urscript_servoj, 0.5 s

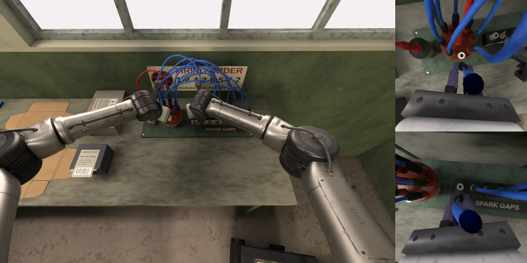R joints 75 9 -91 63 57 -60 47, 691 3 123, 47 12 -88, 26 -97 1, 14. L joints 81 32 -97 87 63 -56 43, 653 138 153, 46 -16 -88, -34 -94 -1, 14. Torso joints 393. Base. Head 0 58. Camera 229 0 708, 53 0 -85, 0 -100 0
servoj([1.3108, 0.1586, -1.5865, 1.1016, 0.9931, -1.0452, 0.8249]) # right
rq_move(217) # right
servoj([1.4134, 0.5664, -1.6875, 1.5112, 1.0949, -0.9734, 0.7573]) # left
rq_move(217) # left
set_torso([0.393])
set_base([0.000, 0.000, 0.0000])
set_head([-0.0013, 1.0110])

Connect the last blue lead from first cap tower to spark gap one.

servoj([1.2952, 0.0904, -1.5779, 0.9467, 1.0129, -0.9962, 0.7403]) # right
rq_move(255) # right
servoj([1.4049, 0.5121, -1.6998, 1.4086, 1.1200, -0.9354, 0.7151]) # left
rq_move(255) # left
set_torso([0.394])
set_base([0.000, 0.000, 0.0001])
